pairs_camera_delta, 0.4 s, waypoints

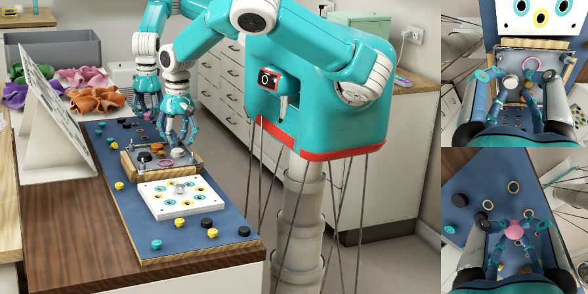R -218 -100 1745, -2 92 40, 55 34 -76, 26, tips 0 -20 122, 20 0 122, 0 20 122, -20 0 122. L -109 -20 1468, -2 92 39, -37 36 -86, 41, tips 0 27 123, 27 0 123, 0 -27 123, -27 0 123. Base. Camera 656, 3 -92 -39

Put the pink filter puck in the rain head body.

R: position x=+24 y=+22 z=-92 rotation rx=+0.0 ry=-7.2 rz=-3.0 grip=-15 thumb thumb_x=+0 thumb_y=+10 thumb_z=-4 index index_x=-13 index_y=+0 index_z=-6 middle middle_x=+0 middle_y=-14 middle_z=-6 ring ring_x=+14 ring_y=+0 ring_z=-6 | L: position x=+13 y=+21 z=-82 rotation rx=-0.1 ry=+0.1 rz=-0.1 grip=+1 thumb thumb_x=+0 thumb_y=+0 thumb_z=+0 index index_x=+0 index_y=+0 index_z=+0 middle middle_x=+0 middle_y=+0 middle_z=+0 ring ring_x=+0 ring_y=+0 ring_z=+0 | base forward=+0 left=+0 turn_left=+0.0
